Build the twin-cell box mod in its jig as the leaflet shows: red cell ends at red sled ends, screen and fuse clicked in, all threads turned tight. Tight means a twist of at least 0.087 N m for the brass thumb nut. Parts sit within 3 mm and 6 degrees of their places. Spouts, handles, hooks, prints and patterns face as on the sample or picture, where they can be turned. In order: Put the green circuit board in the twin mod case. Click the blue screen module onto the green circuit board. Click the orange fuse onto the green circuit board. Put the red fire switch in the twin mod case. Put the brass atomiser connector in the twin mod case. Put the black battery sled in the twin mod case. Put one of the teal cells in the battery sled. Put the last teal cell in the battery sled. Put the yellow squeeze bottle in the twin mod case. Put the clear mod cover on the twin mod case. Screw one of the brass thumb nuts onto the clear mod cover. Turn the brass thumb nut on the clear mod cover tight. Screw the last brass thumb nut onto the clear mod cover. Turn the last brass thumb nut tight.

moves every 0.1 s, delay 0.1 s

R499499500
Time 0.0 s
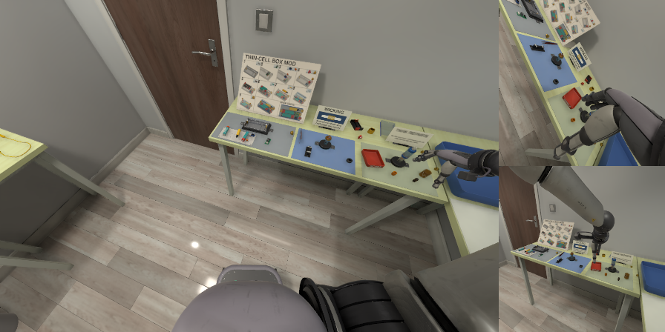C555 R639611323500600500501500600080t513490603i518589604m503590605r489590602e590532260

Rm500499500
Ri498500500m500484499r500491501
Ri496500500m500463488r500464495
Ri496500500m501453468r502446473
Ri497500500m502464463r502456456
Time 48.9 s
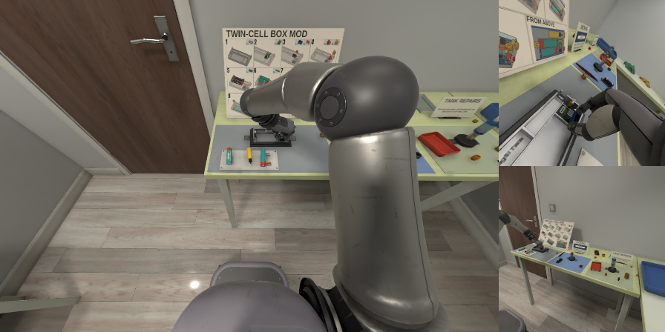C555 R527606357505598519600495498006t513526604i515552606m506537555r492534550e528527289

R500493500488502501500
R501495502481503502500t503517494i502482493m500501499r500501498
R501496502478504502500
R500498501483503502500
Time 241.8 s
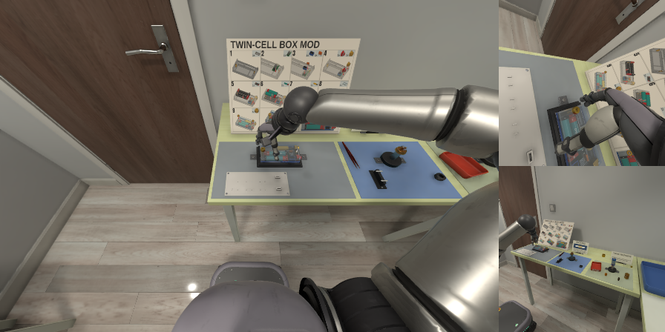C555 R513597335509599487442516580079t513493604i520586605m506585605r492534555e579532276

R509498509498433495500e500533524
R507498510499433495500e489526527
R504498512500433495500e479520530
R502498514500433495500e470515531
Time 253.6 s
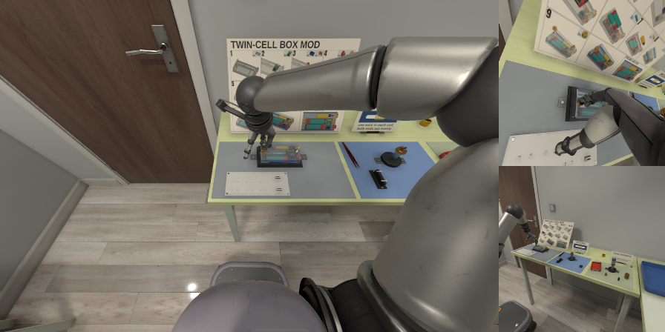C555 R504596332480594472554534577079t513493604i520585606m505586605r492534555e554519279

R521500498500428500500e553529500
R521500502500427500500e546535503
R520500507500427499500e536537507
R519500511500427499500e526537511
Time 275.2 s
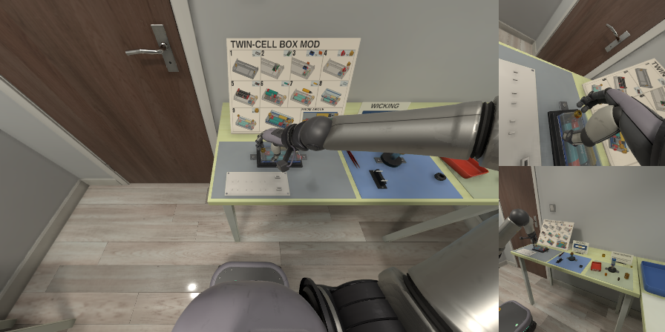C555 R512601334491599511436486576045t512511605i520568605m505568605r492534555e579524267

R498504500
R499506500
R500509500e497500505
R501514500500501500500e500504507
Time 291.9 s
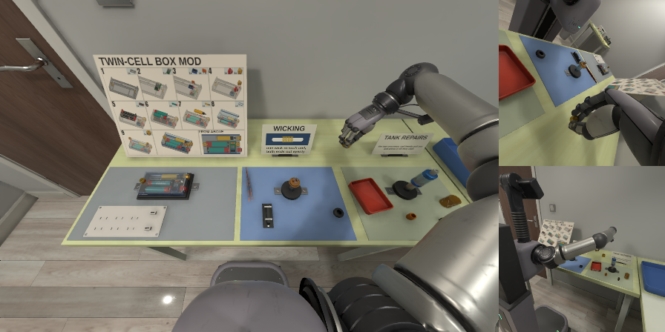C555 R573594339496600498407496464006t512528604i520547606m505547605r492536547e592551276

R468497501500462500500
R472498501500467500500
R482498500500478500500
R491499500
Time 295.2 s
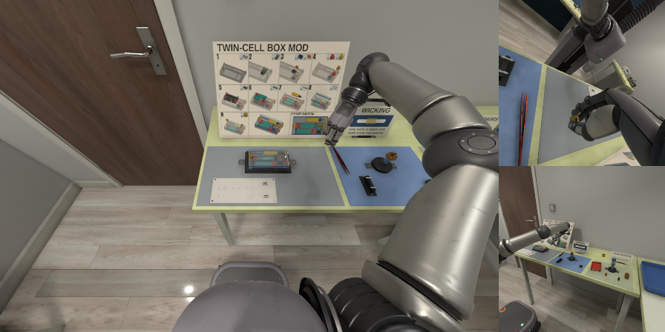C555 R562593339497600496435495424006t513527604i520546605m506547605r492536547e580550288

B490532500
B493523500
B496513500
hold
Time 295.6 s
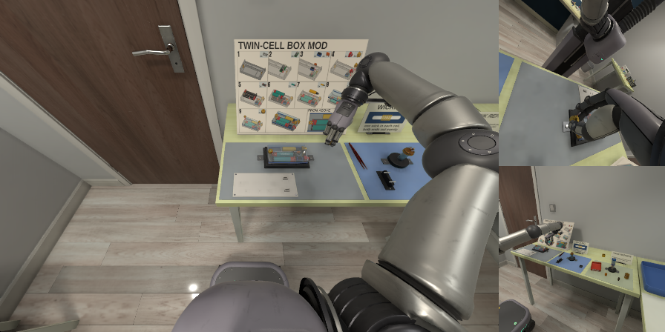C555 R562593339497600496435495424006t513527604i520546605m506547605r492536547e580550288

hold
hold
hold
hold
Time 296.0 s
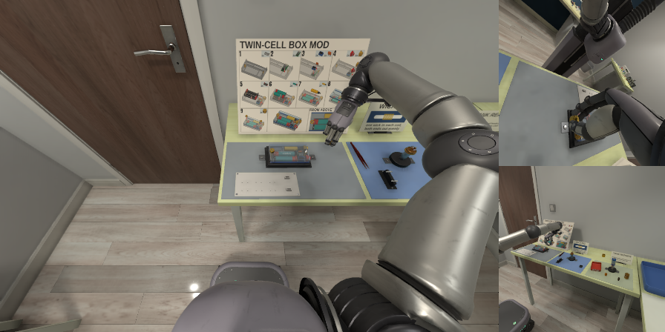C555 R561593339497600496435495424006t513527604i520546605m506547605r492536547e579550288

hold
hold
R491501499
R480504499
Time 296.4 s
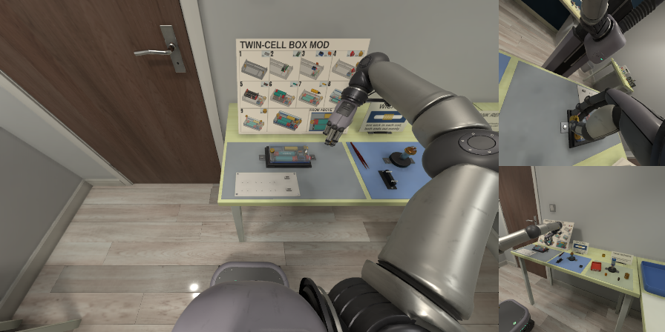C555 R561593339497600496435495424006t513527604i520546605m506547605r492536547e580550288

R466508499
R458511500500499500500
R462513500
R473514500
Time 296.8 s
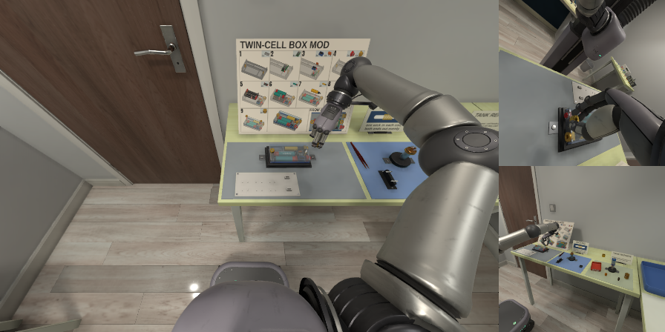C555 R551596339497600496436495424006t513527604i520546605m506547605r492536547e578549289

R486510499
hold
hold
R499499499501500500500
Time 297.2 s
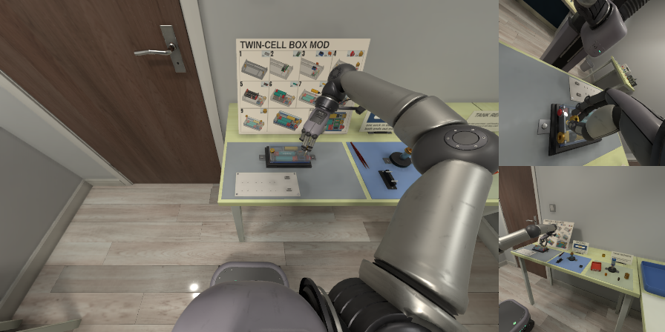C555 R546600339497600496436494423006t513527604i520546605m506547605r492536547e577550290

hold
hold
hold
R499501500
R499503500500501500500
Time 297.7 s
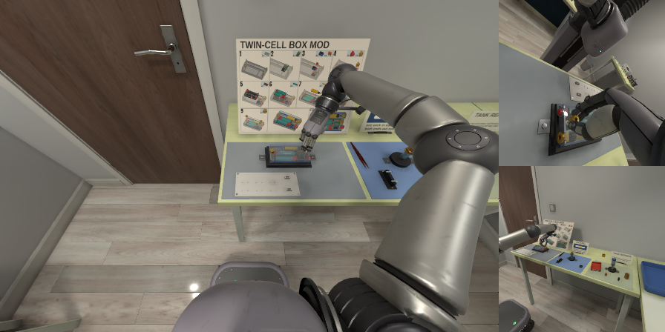C555 R546600339497600496436495423006t513527604i520546605m506547605r492536547e577550290

R499504500
R500504500
hold
R499501500
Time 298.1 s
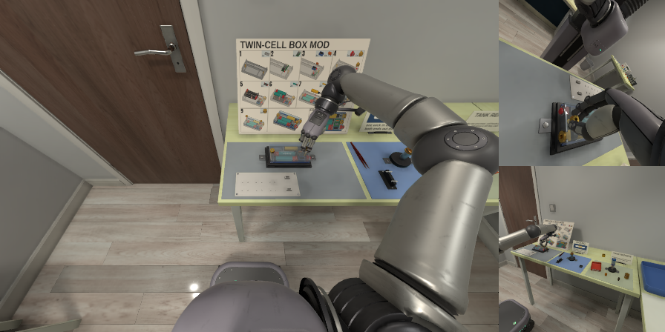C555 R546601339497600496435495424006t513527604i520546605m506547605r492536547e577550290

R498500499
hold
R498500498
R499500498
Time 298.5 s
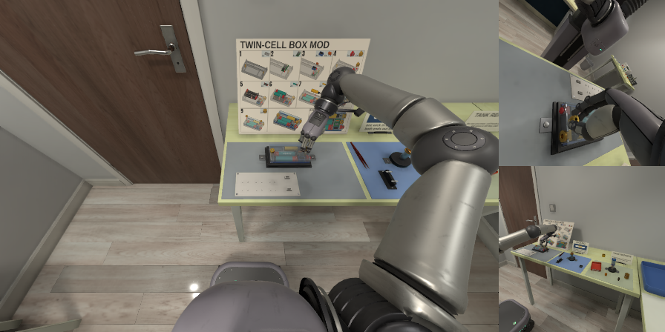C555 R546602339497600496435495424006t513527604i520546605m506547605r492536547e577550290

R500500499
hold
hold
R499500500
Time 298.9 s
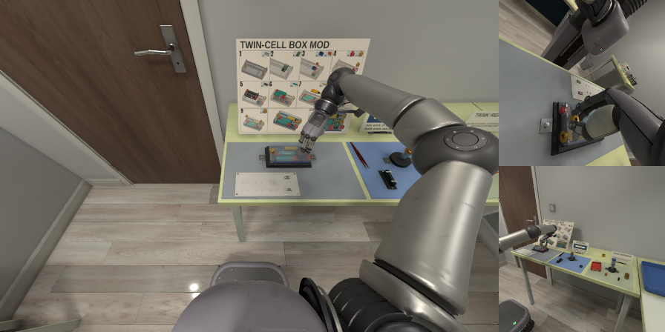C555 R546602339497600496435495424006t513527604i520546605m506547605r492536547e577550290

hold
hold
hold
hold
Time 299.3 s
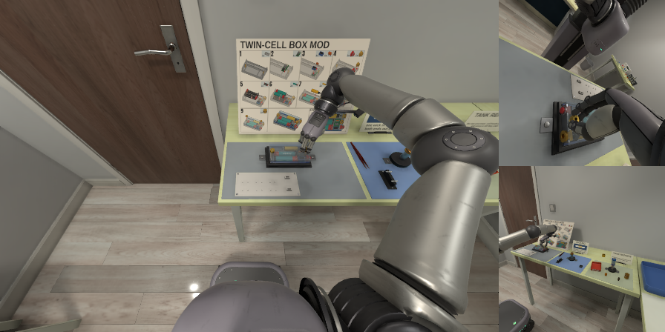C555 R546602340497600496435495424006t513528604i520546605m506547605r492536547e577551290

hold
hold
hold
R500499500
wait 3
Rt500510498i498495499m499493497
Re504507500
hold
R499500499500507500500e510509496
R499500499500527500500
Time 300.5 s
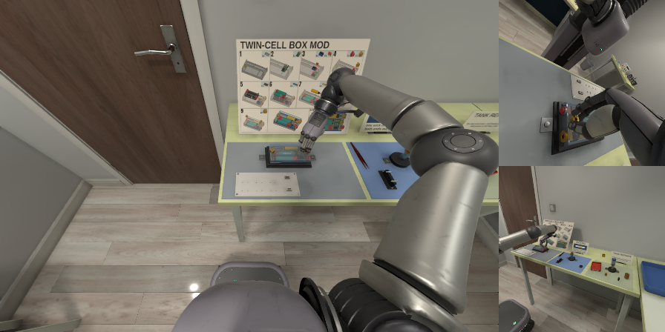C555 R546602340497600496435495424007t513528604i520547606m505547605r492536547e578552291

R500500499500548500500
R500499498500562500500
R499499498500567500500
R499500498500568500500
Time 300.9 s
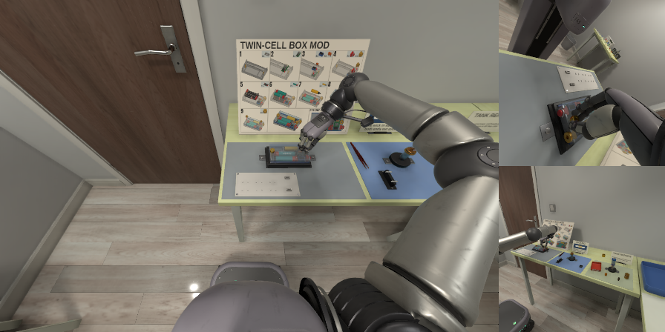C555 R546602340496600498409496459006t512528604i520547606m505547605r492536547e587552282

R499500499500568500500e532501449
R499500499500566501500
R499500499500563501500e517497461
R499500499501559501500
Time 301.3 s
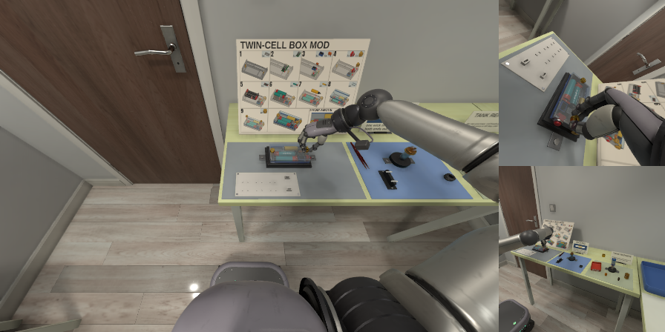C555 R546602340497600501407496537006t512528604i520547606m505548606r492536547e599552265

R498500499501555500500
R498500499501552500500e489466489
R499499499500550500500e478456498
R499500500500550500500
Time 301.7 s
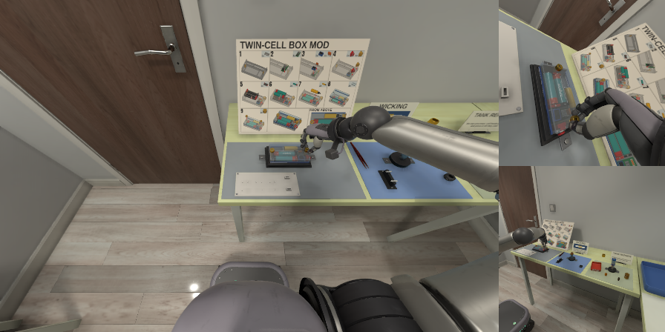C555 R545602340498600504450496587006t512528604i520547606m505548605r492536547e599544258

R500500500500554500500
R499500500500561500500e458463525
R500499500501566500500
R499499501501568499500
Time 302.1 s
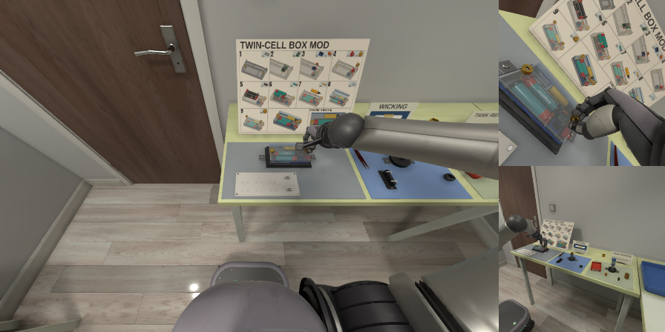C555 R545602340500600504510496599006t512528604i520547606m505548605r492536547e588530261

R500499501501568499500e442481540
R499499500500568499500
R499499500500568500500e450501538
R499499500500568500500
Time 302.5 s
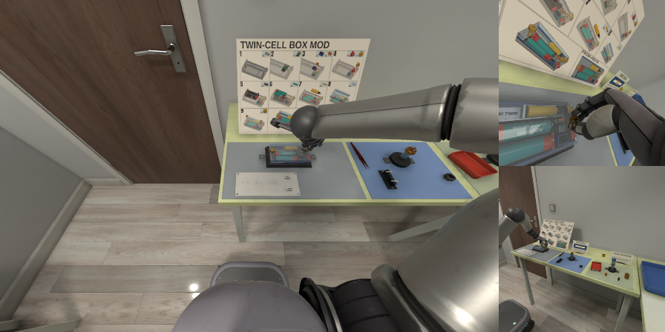C555 R546602340503600503579496561007t512527605i519547606m505547605r492536547e569522274

R499499500500568500500e463515534
R499499500500567500500
R499499499500553499500
R499499499500532499500
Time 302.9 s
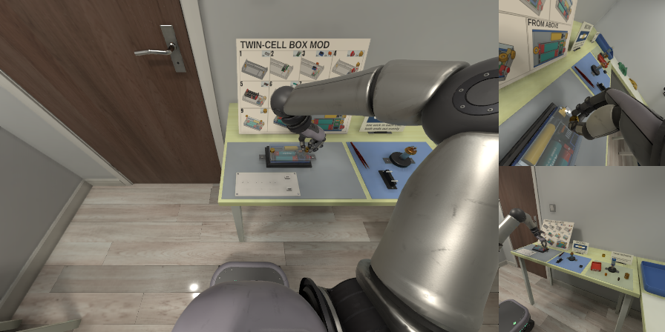C555 R546602340504600499599496485007t512527605i519547606m505547605r492536547e555526286

R499499499e498506506
hold
hold
hold
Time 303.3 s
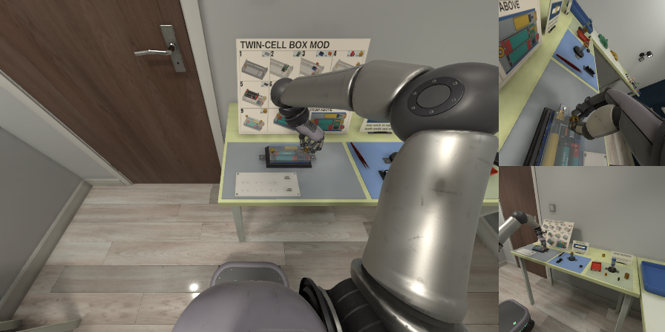C555 R546602340504600498590495458007t512527605i519547606m505547605r492536547e553529289

Ri499495498m500494497
Rt501505499i500498499m500497499
Rt500499500i500501500m500501500
Rt500498500i500502500m500502500
Rt500497500i500503500m500503500
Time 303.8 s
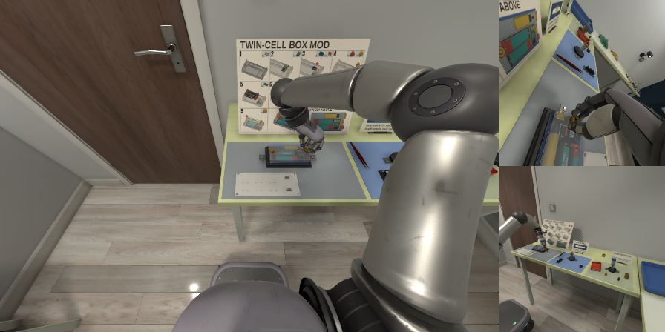C555 R546602340504600498591495458009t512526605i520548606m505548606r492536547e553529289

Rt500496500i500504500m500504500
Rt500492500i499510500m500509500r500499502
Rt500486500i500517500m500517500r500498505
Rt501479500i500523500m500523500r500498506
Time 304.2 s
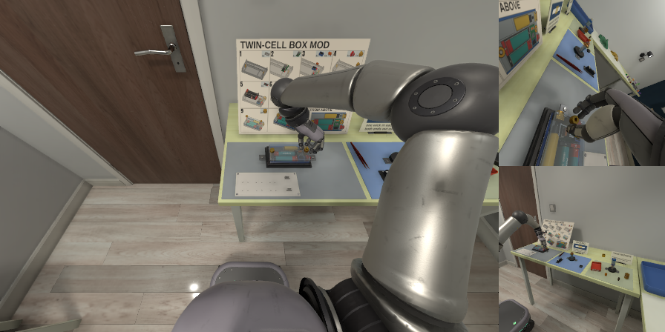C555 R546602340504600498591495458022t512520605i519555606m505555606r492536548e553529289

Rt501475500i500526500m500526500r500498505
Ri500519499m500520499r500499504
Ri500511499m500512499r500500503
hold
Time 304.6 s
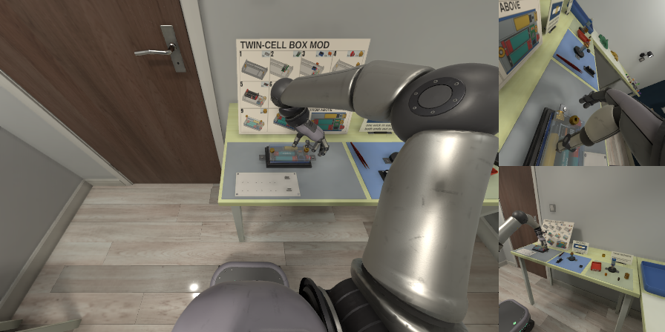C555 R546602340504600498591495458075t513495605i520583606m505583606r492533554e553529289

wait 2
R499497499
R499494499
R498491499500486501500
R497490499501465503500e515485481
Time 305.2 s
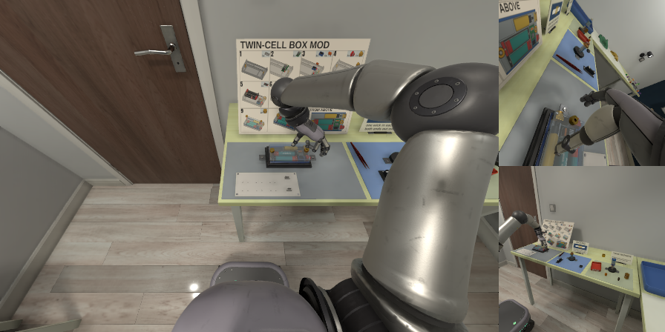C555 R546601340504600498591495458080t513493604i520585605m505586605r492534555e553529289

R496491498501446505500e527481472
R496493496500437505500e537484467
R496495495499435505500e544490465
R496497494498435505500e550499464
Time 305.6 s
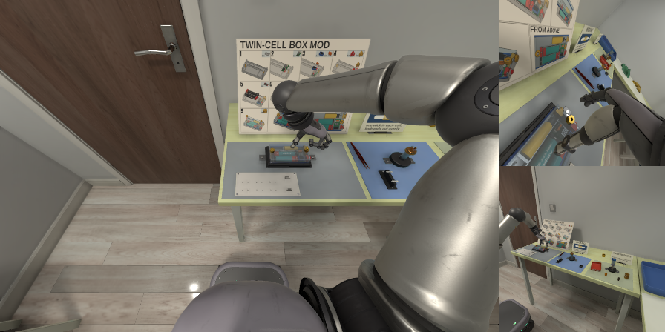C555 R545599340500600500600500508080t513493604i520585605m505586605r492534555e560523281

R498498494498435505500e555508463
R500498493497434504500e557518463
R502498493496434503500e557528465
R503498493495434502500e553536469
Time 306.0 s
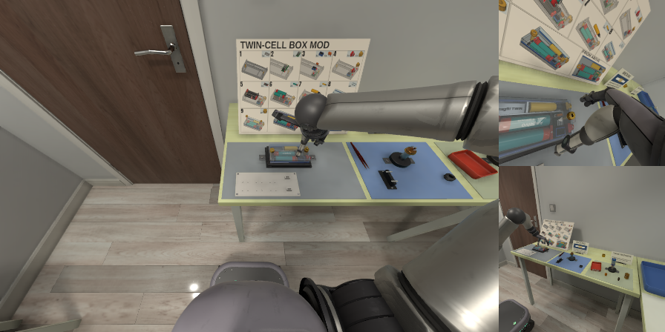C555 R544598338496600496565506576080t513493604i520585605m505586605r492534555e578525269

R505498494495435501500e546541475
R507498495495434500500e537542482
R509498498496434499500e526538492
R511498500496434498500e516531502
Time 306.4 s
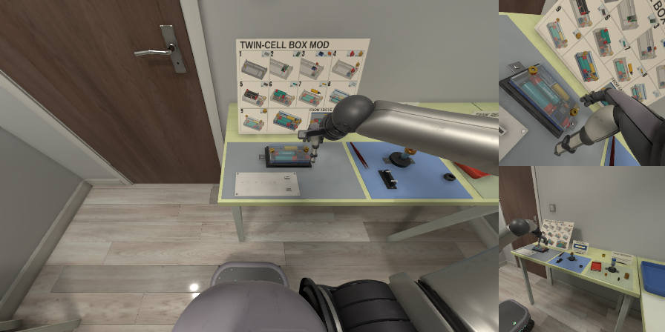C555 R546597335501599488493512599080t513493604i520585605m505586605r492534555e594537260

R511498503496434497500e506522513
R510498505497433497500
R509498508497433496500
R507498510498433496500
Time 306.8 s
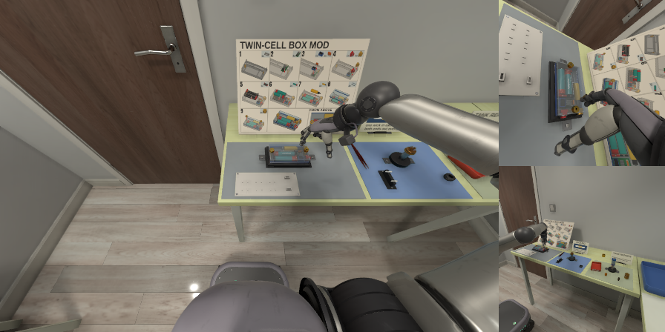C555 R550597336513598488427518565080t513493604i520585605m505586605r492534555e598546262

R505498512499433495500
R502498514500433495500
R500498515502433495500e470502539
R497498516503434495500e469503536
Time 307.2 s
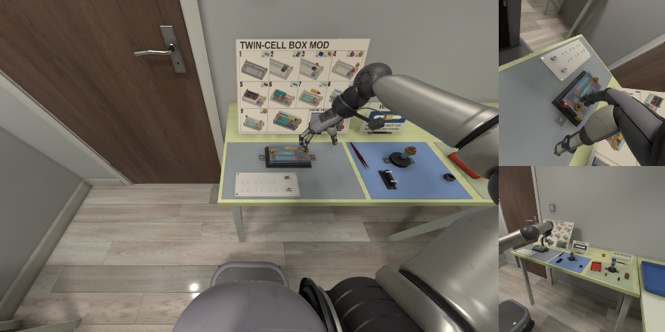C555 R553597340523597501403523494080t513493604i520585605m505586605r492534555e590546275

R493498515503434496500e469503532
R490498515504434496500e470501528
R486498513504434497500
R484498511505434498500
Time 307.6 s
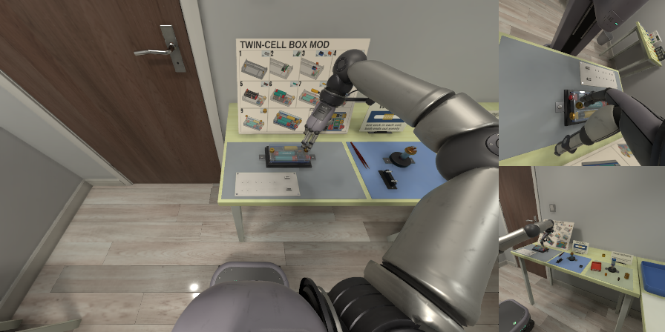C555 R551596346519596522437529428080t513493604i520585605m505586605r492534555e580547286

R482497507504434499500
R480498502503434499500
R483499499502448499500
R489499498501469500500
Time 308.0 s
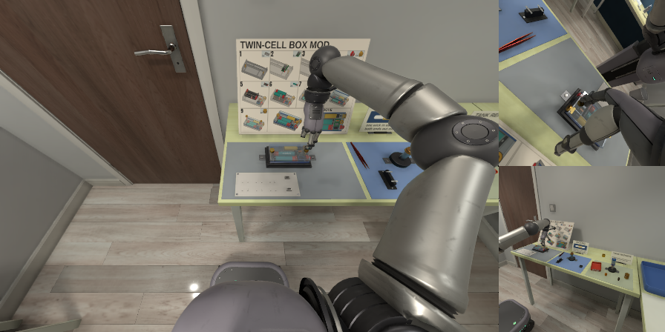C555 R545595350497594533506534406080t513493604i520585605m505586605r492534555e573546291

hold
hold
hold
hold
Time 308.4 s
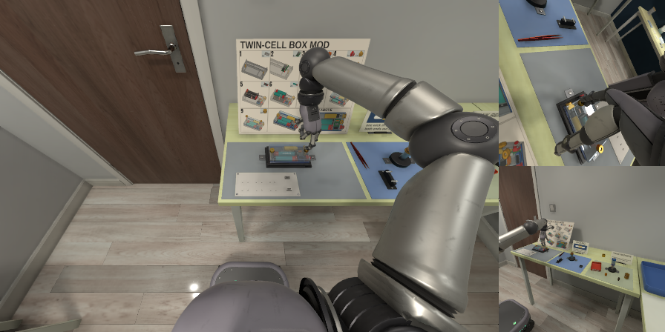C555 R542595349488594532531534411080t513493604i520585605m505586605r492534555e572545291

R499503499
R500506499500504500500
R506506500500524500500e505507500
R514503500500547500500e508507499
R519503499500565500500e514506494
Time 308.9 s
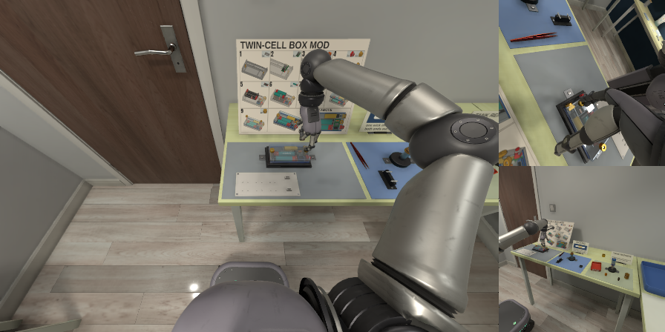C555 R544597349493594533518534408079t513493604i520585605m506585605r492534555e573545291

R521503496500571500500e519503488
R520503492500573499500e524501482
R518503488500573499500m500502501e528499476
R515502484500574499500e531498470
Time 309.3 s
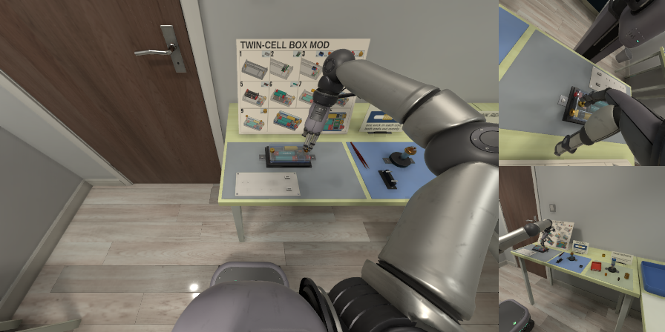C555 R552597348519594528445534423079t513493604i520585605m505585604r492534555e578547288

R511503481500574499500
R507503478500574499500
R502503477500573499500m500501501
R497503478500573500500e523495464
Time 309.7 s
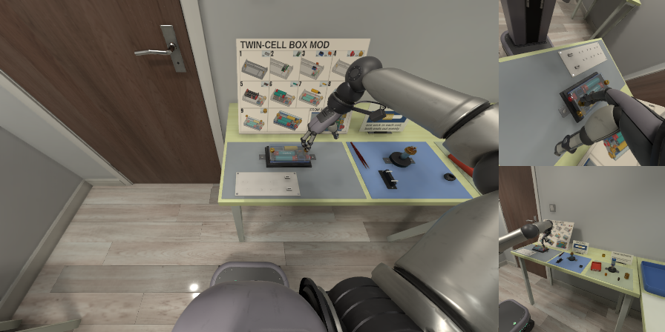C555 R555596341534594503406534492080t513493604i520585605m505586605r492534555e588545277

R493504479499573500500e517494468
R488504481499573500500m500500501e510491474
R484504483499573499500e502484480
R481504487499573499500
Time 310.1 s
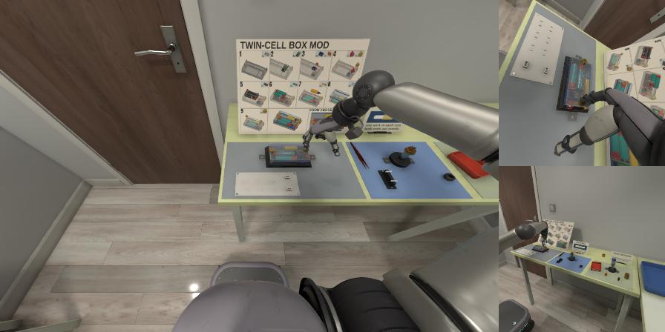C555 R552596333524594477432533566080t513493604i520585605m505586605r492534555e595543266

R479504491498573500500m500500501
R478504496498574500500e473465504
R478504500498574500500e464463511
R479504505498574500500e456465517
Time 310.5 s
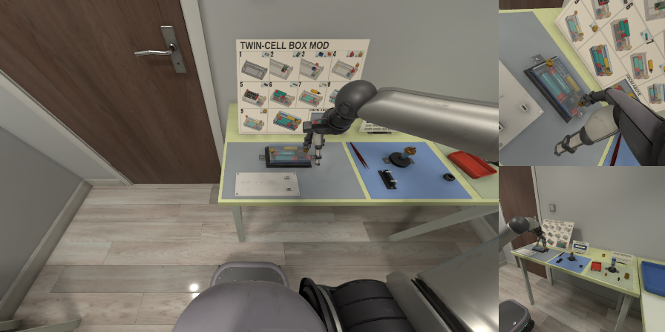C555 R545597330498594467505533594080t513493604i520585605m505586605r492534555e590533263

R481504509499573500500e451469521
R483504513499573500500m500499501e449476525
R486504516499573500500e449483527
R490504519499574501500e452491529
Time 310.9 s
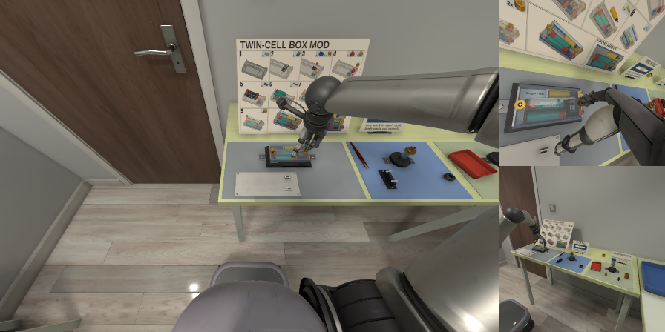C555 R538596334473594480575533558080t513493604i520585605m506586605r492534555e575522269

R494504520499574501500e457499529
R499504521499574501500e463506528
R502503520499569501500e470510526
R502500514500549501500e482508517
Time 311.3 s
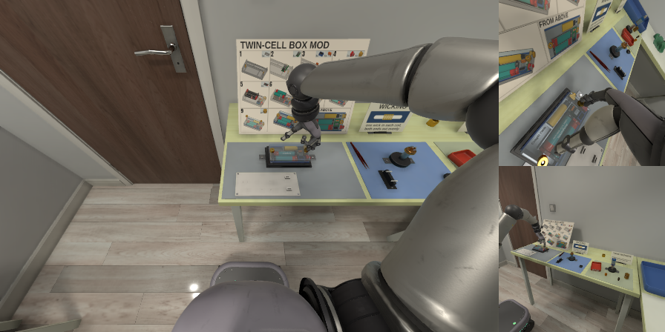C555 R536596342467594507592534480079t513493604i520585605m506585606r492534555e560520278

R500497506500522501500m499501501
R497496495500485501500
R495497486500456501500m499500500e518493484
R496498480500436501500e529492477
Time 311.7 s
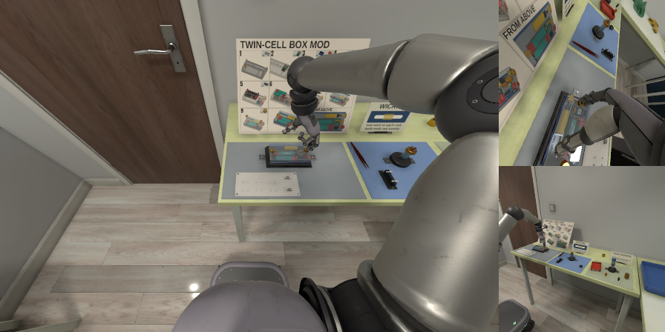C555 R537596344469594513587534464080t513493604i520585605m505586606r492534555e555521281

R499499477500430500500m500500499e537496474
R503499478500428500500e543502473
R507499479500428500500e547509473
R511499482500428500500e551517474
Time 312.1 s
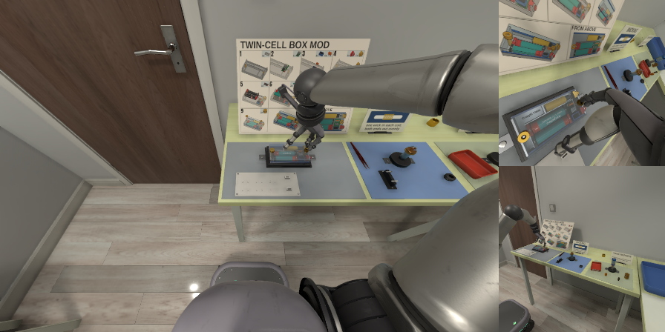C555 R537596336469594485586534539080t513493604i520585605m505586605r492534555e566520273

R515500485500428500500e551525476
R518500489500428500500e549532479
R520500493500427500500e544537484
R521500498500427500500e536537490
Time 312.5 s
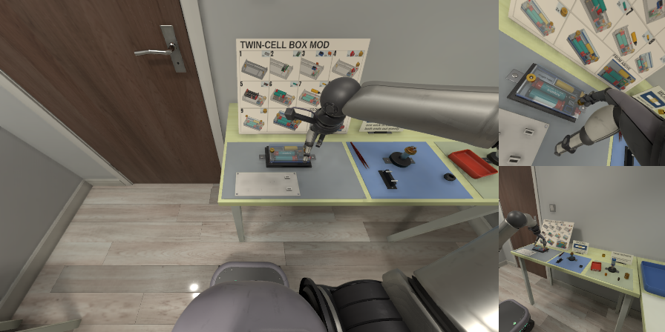C555 R543595330490594467527534590080t513493604i520585605m505586605r492534555e583527265

R521500502500427500500e527535497
R520500507500428500500e517530505
R518500511500427500500e508524512
R515500515500427500500e499517520
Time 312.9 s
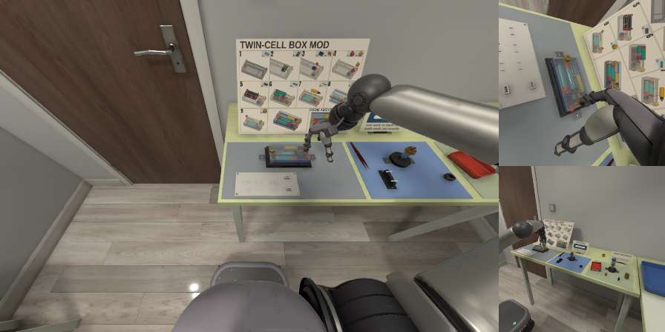C555 R551596331518594471449534579080t513493604i520585605m505586605r492534555e594539263

R512500518501427500500e492512527
R507499520501427500500e485508532
R503499521501427500500e480507535
R497499522500427500500
